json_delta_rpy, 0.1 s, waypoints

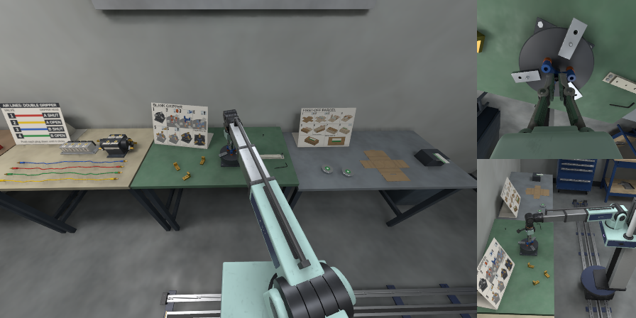R 808 202 114, 0 0 -100, 42 -91 0, 8. Base. Head -1 47. Camera 35 169 821, 68 -1 -73, -2 -100 0

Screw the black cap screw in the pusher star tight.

{"arm": {"position": {"x": -0.1, "y": 0.1, "z": 0.9}, "rotation": {"roll": 0.0, "pitch": 0.0, "yaw": 0.8}, "grip": 0.18}, "head": {"pan": 0.1, "tilt": -0.1}}
